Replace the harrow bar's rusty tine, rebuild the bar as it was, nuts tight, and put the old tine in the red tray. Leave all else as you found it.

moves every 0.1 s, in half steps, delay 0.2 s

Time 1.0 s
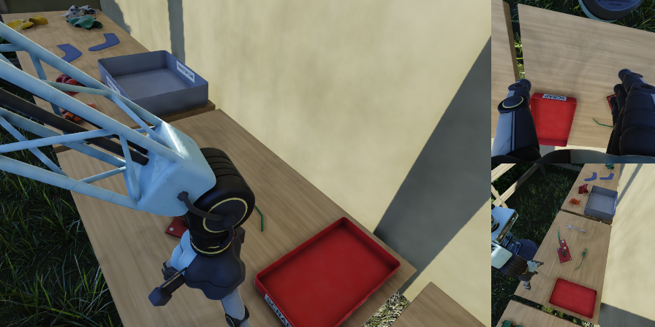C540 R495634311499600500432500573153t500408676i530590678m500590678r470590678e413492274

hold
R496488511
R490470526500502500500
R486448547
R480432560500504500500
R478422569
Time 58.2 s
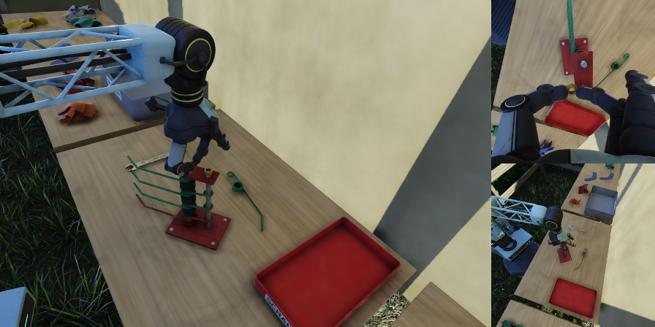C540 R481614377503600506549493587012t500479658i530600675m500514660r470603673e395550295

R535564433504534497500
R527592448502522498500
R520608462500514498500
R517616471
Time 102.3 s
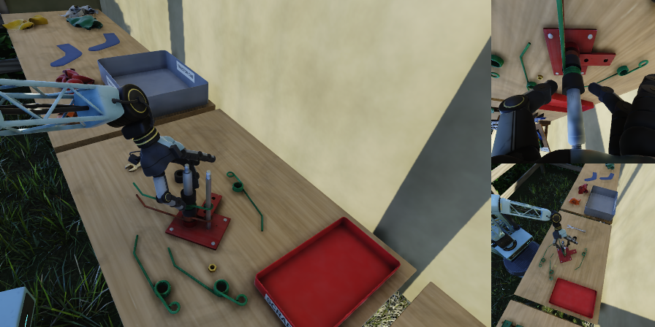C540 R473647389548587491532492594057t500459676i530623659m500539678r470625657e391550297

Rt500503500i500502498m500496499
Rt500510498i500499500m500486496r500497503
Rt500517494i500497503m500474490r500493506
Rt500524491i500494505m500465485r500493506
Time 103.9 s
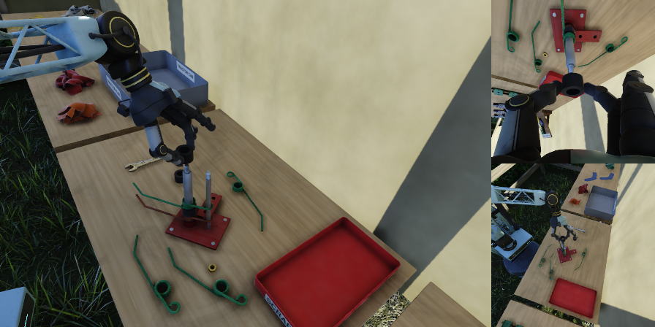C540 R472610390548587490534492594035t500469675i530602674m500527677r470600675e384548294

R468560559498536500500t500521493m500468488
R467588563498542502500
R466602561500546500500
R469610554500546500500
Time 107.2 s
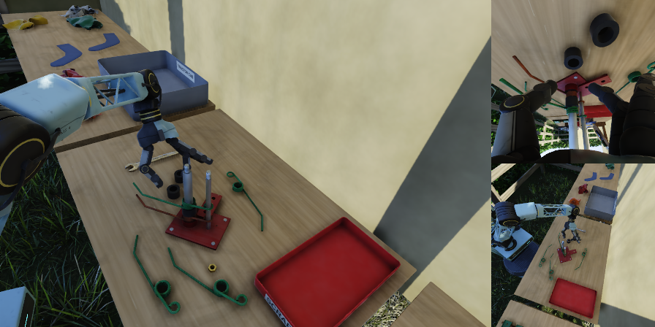C540 R456658416531587462585492552058t500458676i530619662m500539678r470622659e415568331

R514476430500446500500r500501499
R518486430500450500500
R524496429500454500500
R536510443500466500500
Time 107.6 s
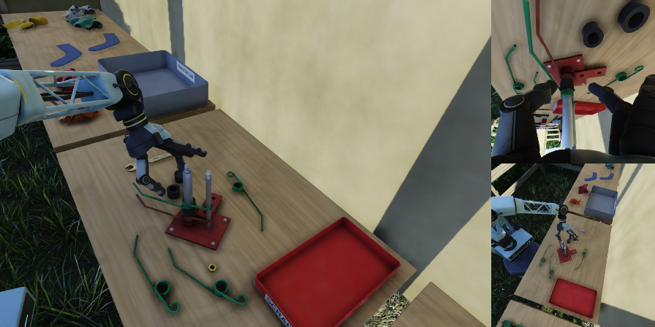C540 R459649400545587481551492585058t500458676i530624658m500539678r470624657e403555309

R550520461500482500500
R555524480500494500500
R547520488500498500500
R529512493
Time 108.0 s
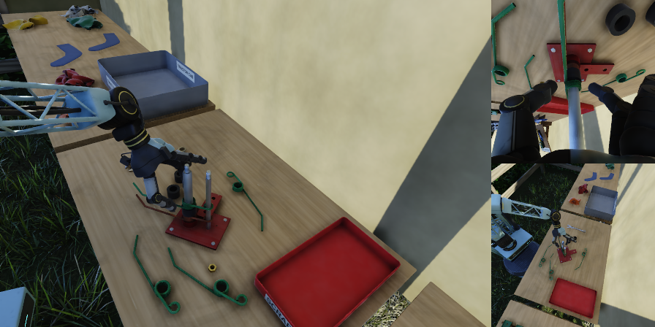C540 R466651391548587490533493594058t500458676i530623658m500539678r470625657e391550297

hold
R502500500
hold
Rt500501500m500499500
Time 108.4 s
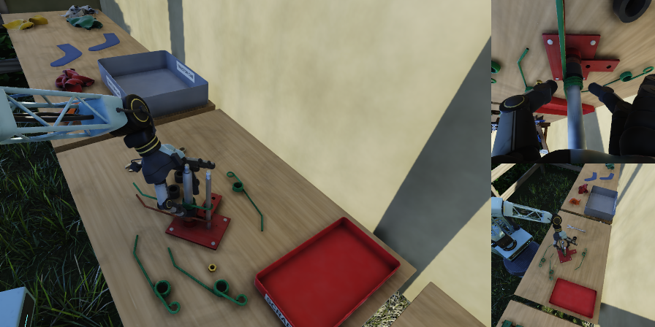C540 R473654389548587491532493594058t500458676i530623658m500539678r470625657e395551297

Rt500505500m500496500
Rt500508500m500492500
Rt500511500m500489500
Rt500512500m500488500
Rt500505500m500497500
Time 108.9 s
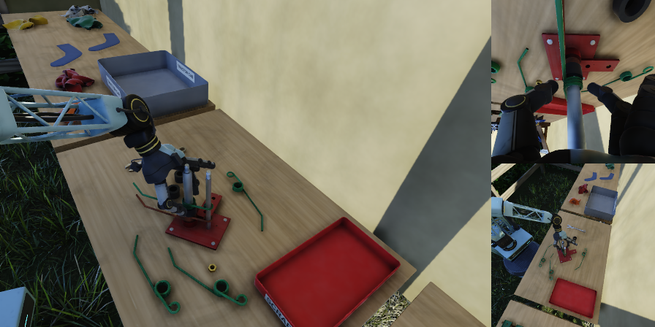C540 R473654389548587490532493594054t500460676i530623658m500537678r470625657e395551297

Rt500508498i500499500m500489497r500497502
Rt500515494i500497503m500477491r500494505
Rt500523491i500493505m500465485r500493506
R500482500i500493506m500466485r500492506
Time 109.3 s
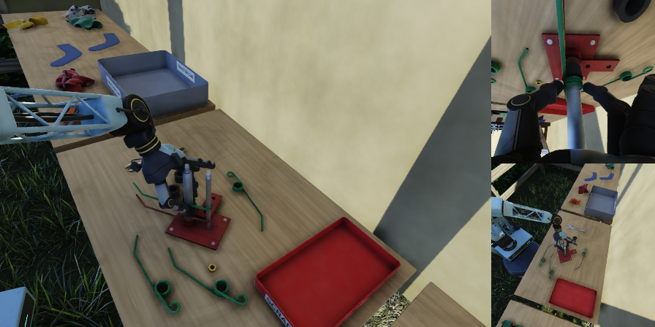C540 R473654389548587490532493594035t500470676i530623659m500528678r470624658e395551297

R498458500t500523491i500492506m500465485r500492506
R498428500i500492505r500492506
R498410500i500492505r500492505
R498400500i500493504r500492505
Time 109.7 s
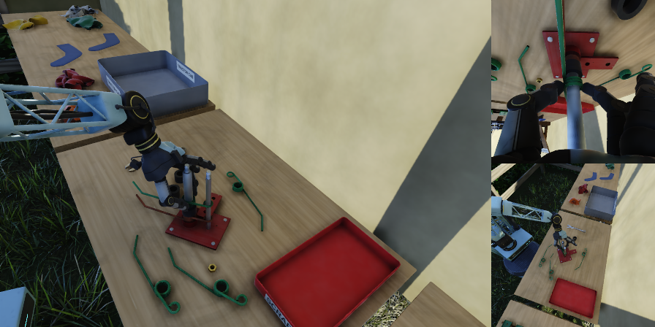C540 R473650389548587490532493594031t500472675i530614666m500526677r470615665e393550297

R498398500i500492505r500492505
R500400500i500492504r500492505
R498400500r500492505e488496492
R494410501500504500500
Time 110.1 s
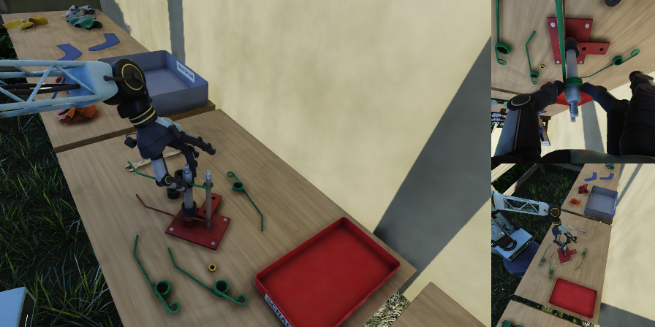C540 R473631389548587491532492594031t500472675i530605671m500526677r470606671e387549295

R490424502500508500500i500495502r500497501
R473458509500516502500
R454494514500526502500
R435530522500538502500r500497501
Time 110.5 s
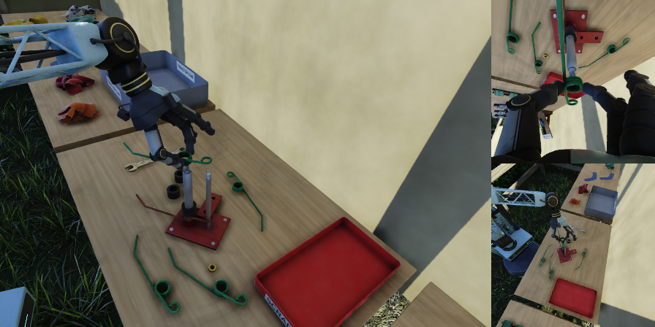C540 R471612389548587490534492594031t500472675i530598675m500526677r470598675e385548294

R417552527500546502500
R410566528501546504500
R408572529503542504500
R409576527503536504500
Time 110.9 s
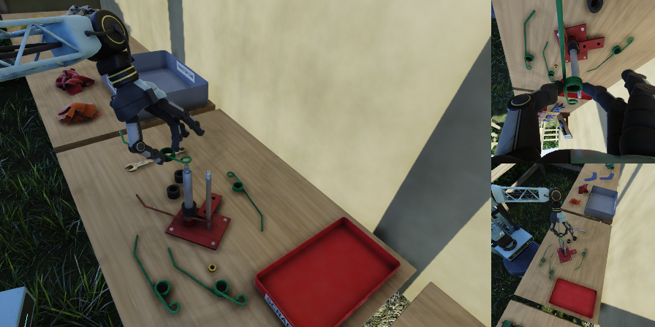C540 R459616393543588479556492582031t500472675i530595676m500526677r470596676e389549299

R411580526501528504500
R415582525501522504500e525516536
R417584525501516504500e522516535
R421588522e519514535
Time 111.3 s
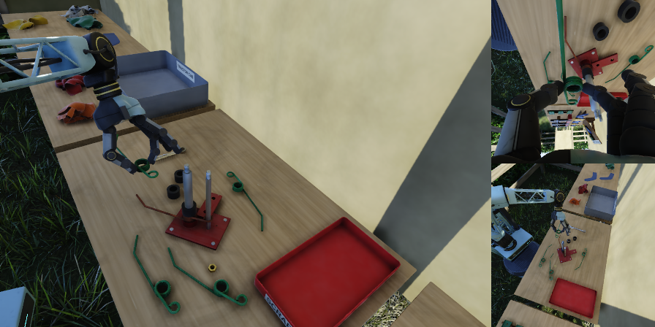C540 R440632399535589470576492565031t500472675i530595676m500526677r470595676e394552307

R423590522500504502500
R426590519
R430592519
R448588514
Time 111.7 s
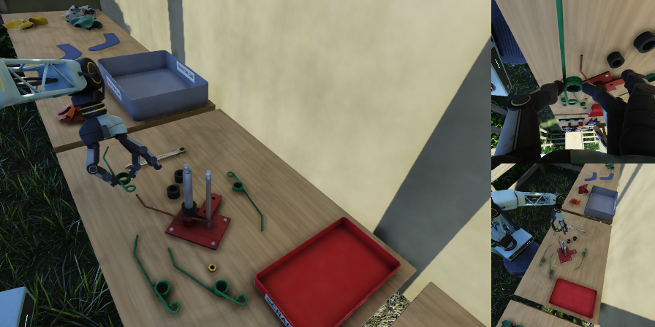C540 R425648403532589468580492559031t500472675i530595676m500526677r470595676e398555315

R469582508
R489564504e523518524
R496544501
R500522500
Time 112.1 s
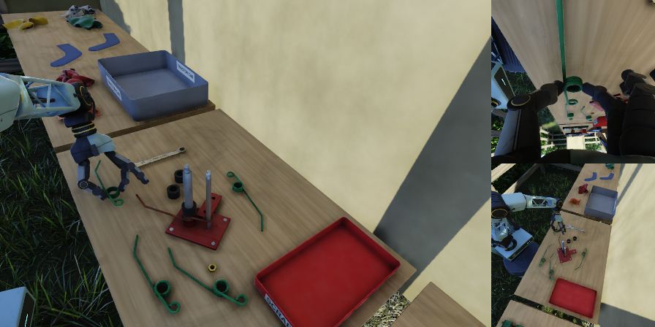C540 R412669407532589467581492558031t500472675i530595676m500526677r470595676e401559324

R500508500
hold
hold
R500502500t500515496m500476492
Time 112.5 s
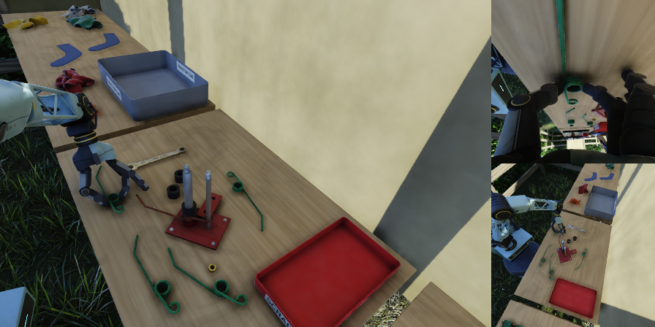C540 R412674407532589468581492558031t500472675i530595676m500526677r470595676e403561327

Rt500503499m500494499
Rt500499500m500499500
Rm500500499
Rt500499500m500500499
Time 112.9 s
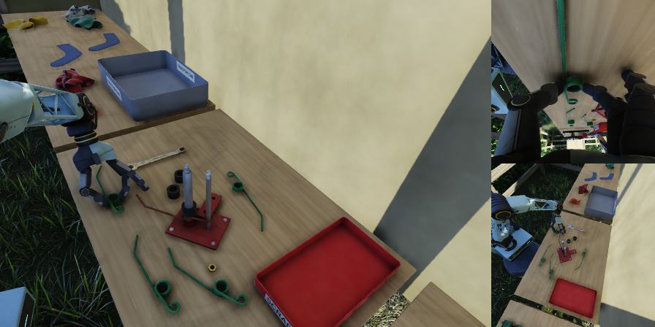C540 R412674407531589467581493558031t500472675i530595676m500527678r470595676e403561326

Rt500498500
Rt500495500m500502499
R500496500t500489501i500512494m500507500r500512494
R498476502t500483501i500520489m500511500r500517491
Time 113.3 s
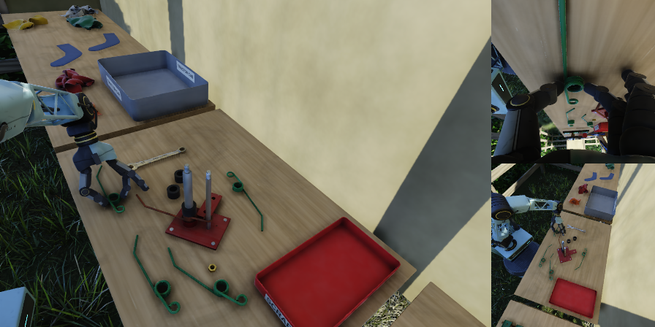C540 R412674407531589468581493558035t500472675i530595676m500530678r470595676e403561326

R502454502502498500500t500485501i500520488r500520488
R518444497500492500500t500494501i500516489m500505501r500516489
R541448489500484498500i500512491r500514490
R571462479500474498500t500502500i500509493r500510492
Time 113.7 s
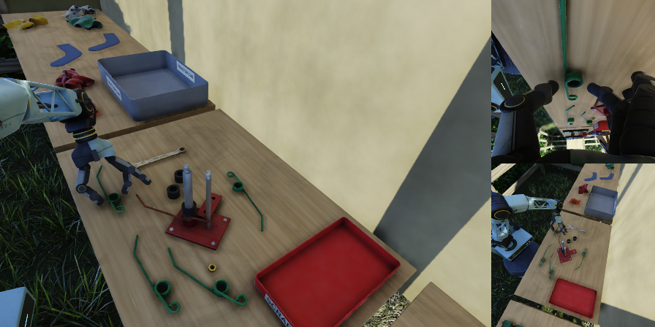C540 R412670407532589468580492559057t500459675i530611667m500539677r470610669e402560324

R594472469500468498500m500499500
R609480462497464496500t500501500i500502498e493480438
R611480462497462496500
R611480462499462496500
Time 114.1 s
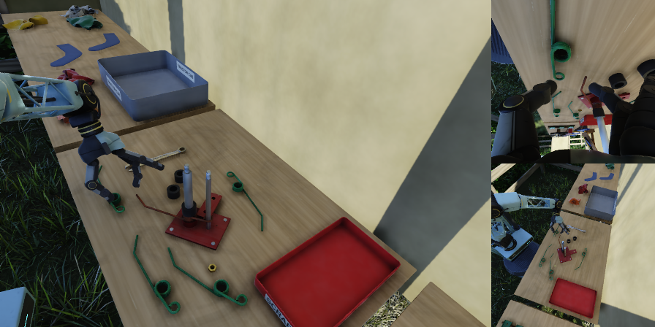C540 R425662403537589474570492571060t500458676i530624658m500540678r470623658e398555315

R611480464499462496500i500502498
R609484464499464496500i500503497
R606492467499470496500
R589504474502480498500
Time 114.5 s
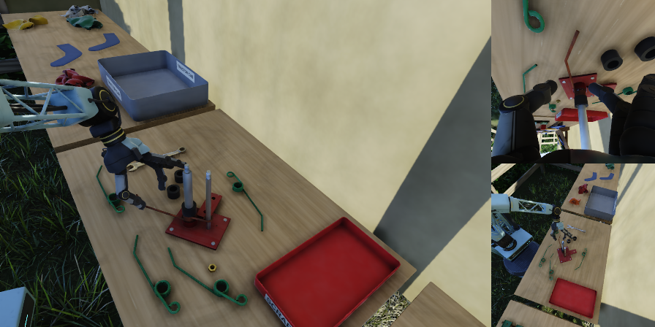C540 R445658397544588482551492586059t500458676i530622659m500540678r470624657e395552303

R574516481502490498500
R557520488i500504496
R543520492
R524512496
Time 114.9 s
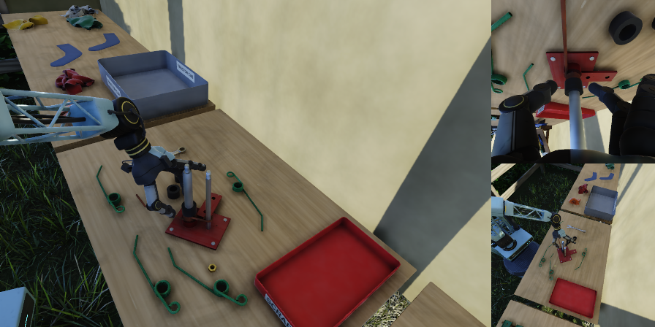C540 R465657391547588491533492594059t500458676i530622659m500540678r470624657e396551298

hold
hold
R500500500
Rt500502500i500503498m500498500
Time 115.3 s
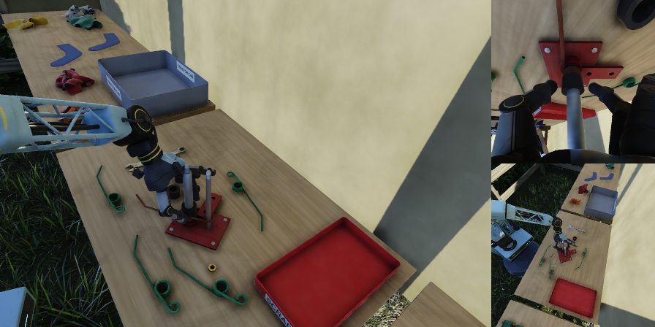C540 R473661389548587491533492594059t500458676i530622659m500540678r470624657e399552298

Rt500505500m500495500
Rt500508500m500491500
Rt500511500m500489500
Rt500502499m500496499
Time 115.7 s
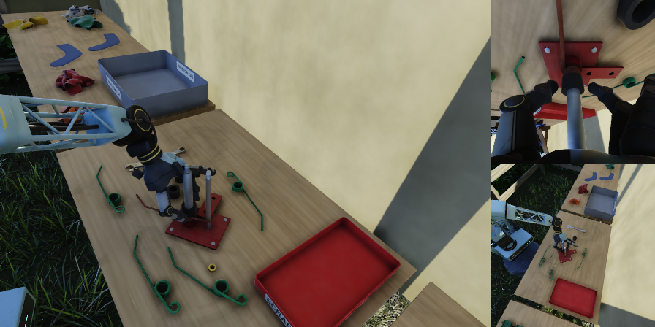C540 R473661389548587491533492594054t500460676i530624658m500537678r470624657e399552298

Rt500510498i500496504m500485496r500496503
Rt500504499i500500501m500494498r500500499
Rt500513497i500495504m500482495r500496504
Rt500521494i500495505m500470489r500494505
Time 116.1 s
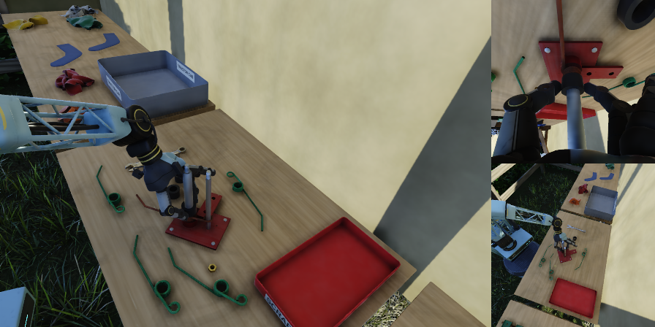C540 R473661389548587491533492594038t500467675i530624658m500528677r470622659e399552298

Rt500524492i500492507m500466486r500492506
R500496500t500524492i500493505m500466486r500491507
R500474500i500492505r500495504e497498492
R500448500t500523492i500492505m500468487r500498501
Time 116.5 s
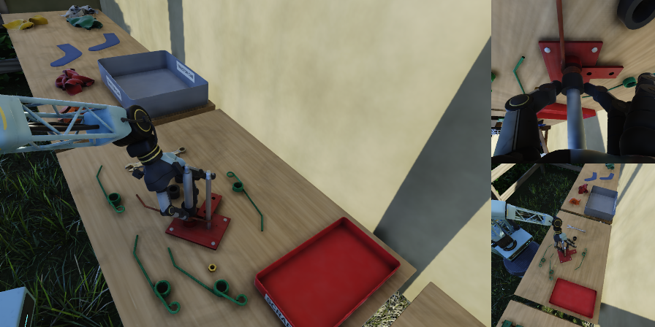C540 R473661389548587491533492594035t500469675i530616664m500527677r470613667e399552298

R500424500t500522493i500492505r500499500
R498408500i500492505m500469488r500499500
R500400500t500521493i500492505r500495503
R498398500i500494503m500470488r500493504
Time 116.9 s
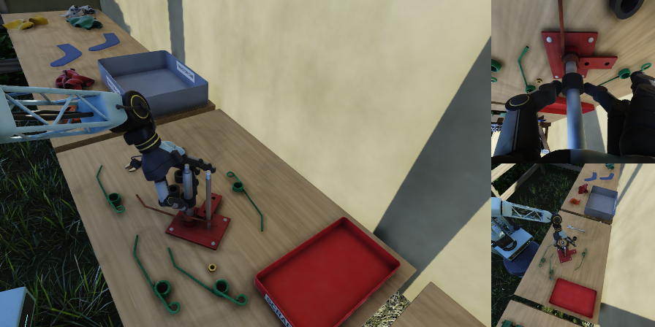C540 R473649389548587491533492594035t500469675i530606671m500527677r470608670e396551296

R500400500r500493504
R500400500
R500402500i500497501m500470489r500496502
R500406502
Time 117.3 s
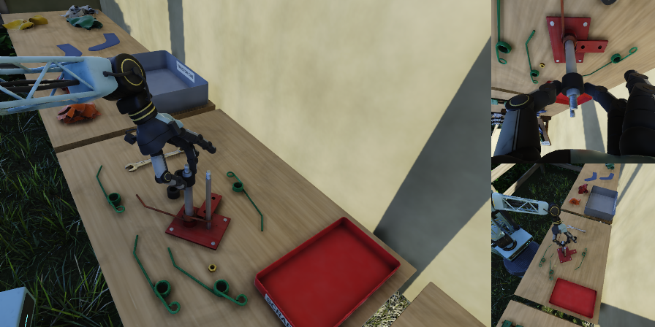C540 R473628389548587491533491594035t500469675i530599675m500527677r470602673e388549294

R502422512t500520493i500496501r500497501
R505448528
R509488549m500471489r500497501e563516525
R510522569
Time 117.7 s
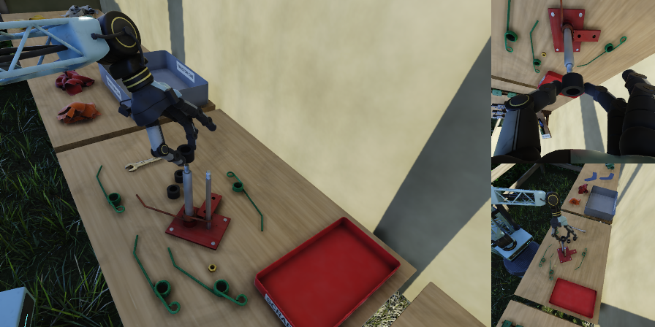C540 R473610391548587491533491594035t500469675i530595676m500527677r470598675e386548294

R515554583
R512572591
R512584587
R510592579
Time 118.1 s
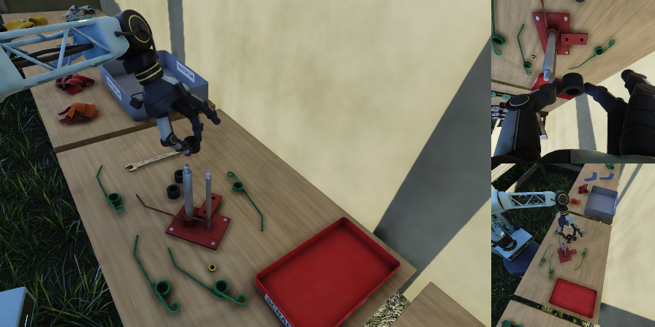C540 R475616405548587491533492594035t500469675i530594676m500527677r470596676e401553301

R508598570
R509604563500498500500e553544556
R508608557e550546554
R508610555e544544553
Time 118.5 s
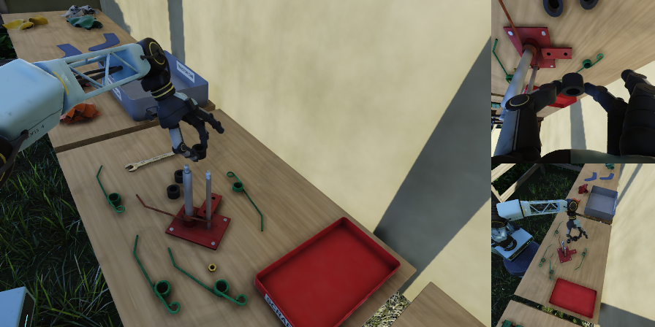C540 R478635421548587490533492594035t500469675i530594676m500527677r470596676e414562315

R505608550e538544552
R506606544e535544549
R505598530e527536536
R501582516e520526523
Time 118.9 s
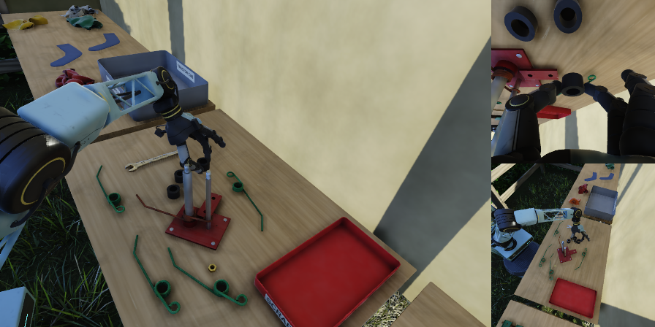C540 R479658433548587490533493594035t500469675i530594676m500527677r470596676e424571327

R499560504
R500538500
R500518498
hold
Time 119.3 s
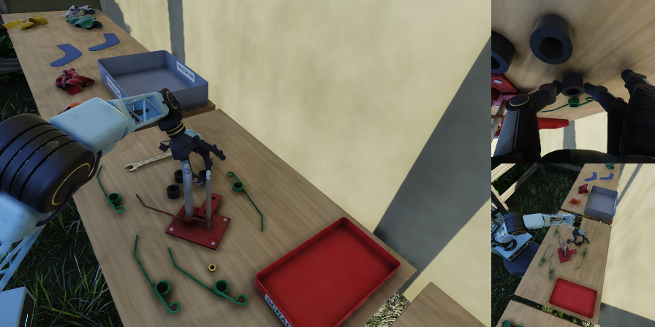C540 R480673436548587490533492594035t500469675i530594676m500527677r470596676e429578333

hold
R502502500t500510497m500484495
R502500500t500499500m500499500
Rm500501500
Rt500499500
Rt500499500
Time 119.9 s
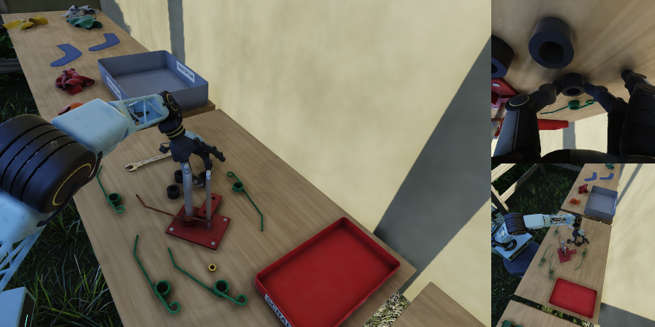C540 R480674436548587490532492594036t500469675i530594676m500528677r470596676e429578334

Rt500498500i500502499m500500499r500502499
Rt500494500i500504498m500504500r500504498
R500496500t500489500i500517491m500510500r500515492
R494476499t500487501i500520489m500510501r500517490
R489452494t500491501i500517490m500506501r500516490
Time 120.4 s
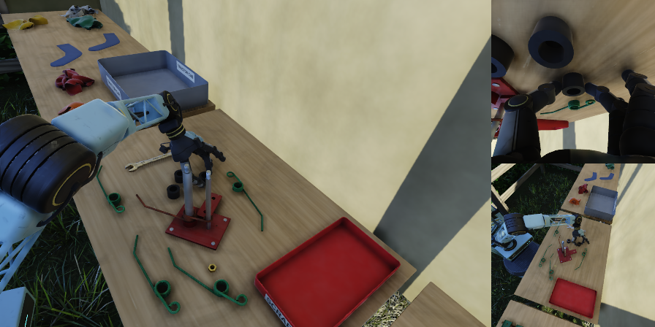C540 R480674436548587491533492594041t500467675i530596675m500531677r470597675e429578333

R479444471t500498500i500515489r500515489
R471454442t500501500i500510492r500512491
R464470411t500502500i500508494e460442424
R460484391r500504497e450436412
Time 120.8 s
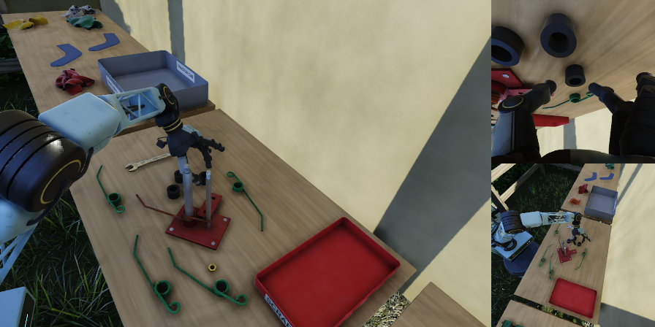C540 R478667434548587491532492594060t500456676i530616664m500540678r470616664e426574330

R458492382e435436410
R456494382498500500500e421440413
R462496389r500501499e419448423
R476500401r500502498e426460436
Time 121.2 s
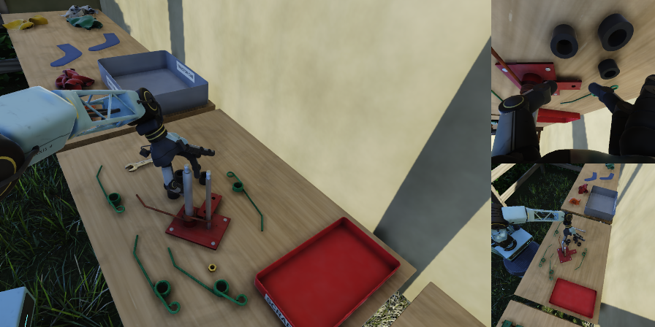C540 R470663413548587491532491594059t500458676i530625657m500540678r470624658e415561313

R505508426i500500499e458478459
R532518452
R546524473i500501499
R542522486i500505496r500503497
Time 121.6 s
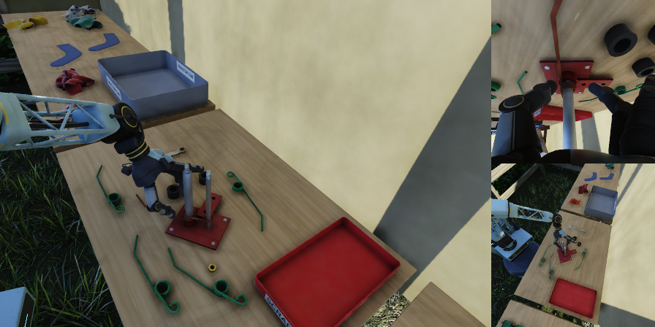C540 R465663393549587491532492594058t500458676i530624658m500540678r470623659e400552300

R528512495i500505496
Ri500503497
hold
hold
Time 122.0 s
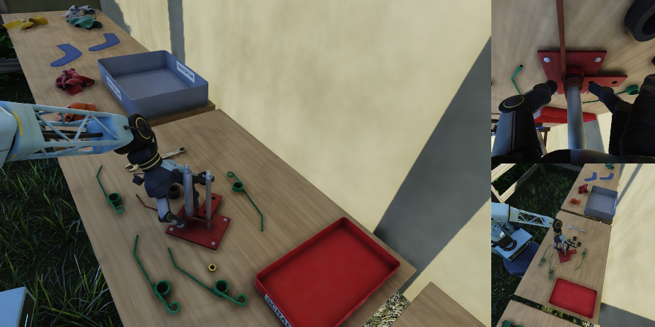C540 R473667389548587491532492594058t500458676i530625657m500540678r470623659e404554299

Rt500501500m500498500r500502498
Rt500505500m500494500
Rt500508500m500491500
Rt500511500m500489500
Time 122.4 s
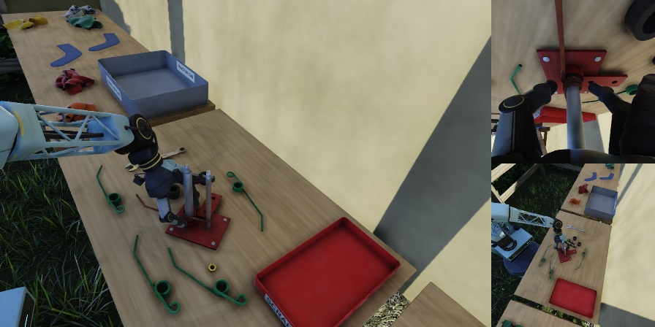C540 R473667389548587491532492594057t500458676i530622660m500539678r470622659e404554299

Rt500512500m500488500
Rt500511500m500494500
Rt500505500m500498499
Rt500507498i500501499m500486495r500502498
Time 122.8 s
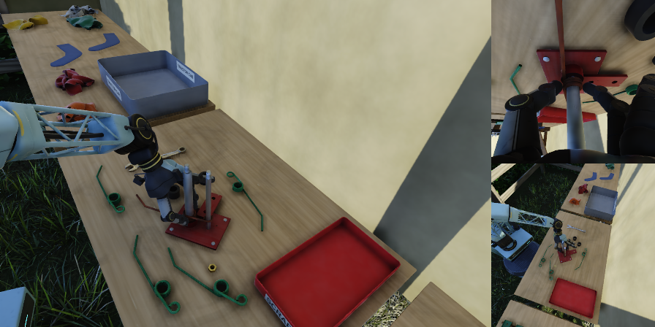C540 R473667389548587491532492594035t500469676i530622660m500527679r470621660e404554299

Rt500514495i500498502m500471489r500498501
Rt500522491i500494505m500462483r500494504
R502496500i500492506r500493506
R500472500t500524491i500492506m500464484r500495504
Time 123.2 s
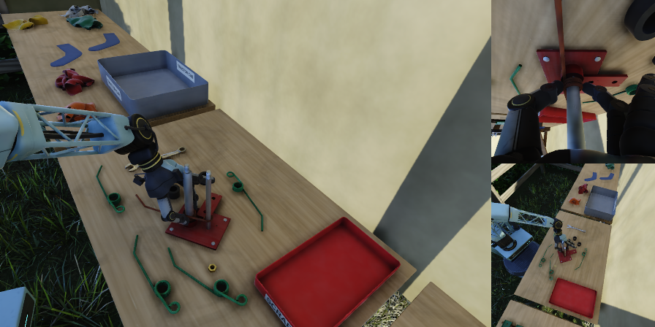C540 R473667389548587491532492594032t500471676i530620661m500526678r470618663e404554299

R500444500i500494504r500497502
R500414500i500498501r500497502
R500400500
R498392500t500521492i500502499m500467486r500497502
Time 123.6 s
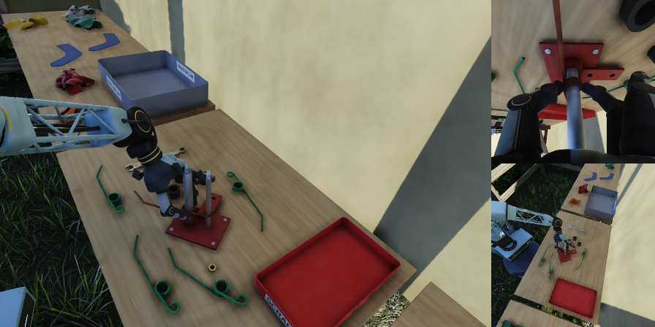C540 R473660389548587490532492594031t500471676i530607671m500525678r470610669e401553298

R500392500t500524491m500464484
R500392500
R500392500
R500392500e484496491
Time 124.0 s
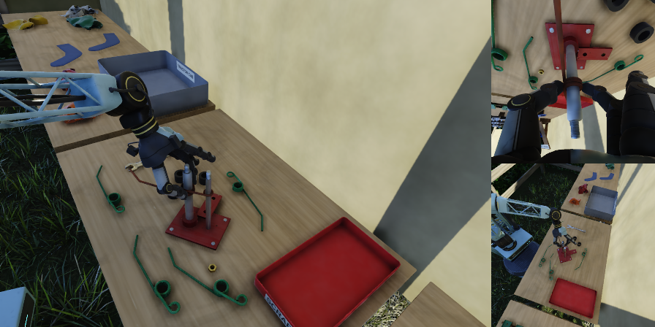C540 R473638389548587491532492594031t500471676i530606672m500525678r470607671e391549295

R502396500
R513408496500498500500
R525426491502494500500
R554464482504486499500
